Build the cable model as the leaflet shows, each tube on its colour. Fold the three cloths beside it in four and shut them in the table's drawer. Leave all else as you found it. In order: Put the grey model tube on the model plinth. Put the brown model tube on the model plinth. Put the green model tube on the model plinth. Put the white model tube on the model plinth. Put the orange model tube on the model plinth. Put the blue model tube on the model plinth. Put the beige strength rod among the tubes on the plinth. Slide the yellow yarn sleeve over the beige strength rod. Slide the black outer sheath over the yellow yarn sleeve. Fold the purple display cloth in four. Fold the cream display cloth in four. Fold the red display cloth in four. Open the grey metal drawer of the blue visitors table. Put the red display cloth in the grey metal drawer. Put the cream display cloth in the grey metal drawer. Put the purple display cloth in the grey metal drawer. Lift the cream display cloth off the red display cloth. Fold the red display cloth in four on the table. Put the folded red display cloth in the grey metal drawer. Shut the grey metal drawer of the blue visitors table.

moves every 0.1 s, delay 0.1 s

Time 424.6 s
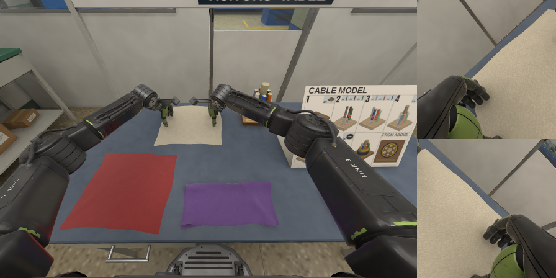C548 R506623393500600501490499600062t515509625i521585625m504585625r487586621l472588609e560568311 L452623394500600501489501401062t515491624i521415625m504415625r487414622l472412609e410575303 E500548

R501502499 L500502499
R501501499 L500501499
R500500499
L501499499
hold
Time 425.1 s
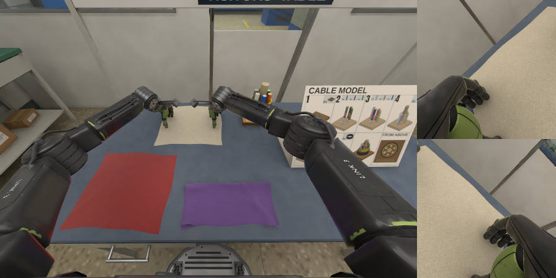C548 R506625393500600501490499600062t515509625i521585625m504585625r487586621l472588609e560568311 L452624394500600501489501401062t515491624i521415625m504415625r487414622l472412609e410575303 E500548

R501499498
hold
hold
R501500499 L501499499
R501501499 L501501499
R500502499 L501502499
